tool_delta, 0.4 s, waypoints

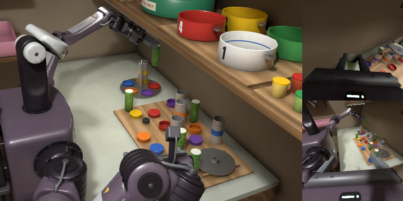R 30 500 621, -21 36 91, 98 0 22, 110. L 52 581 1539, 90 42 -15, -16 0 -99, 35. Base. Camera 827, 3 50 87, 100 -5 0

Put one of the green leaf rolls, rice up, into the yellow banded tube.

R500499500501500500500 L474429444525499489499 B500500499
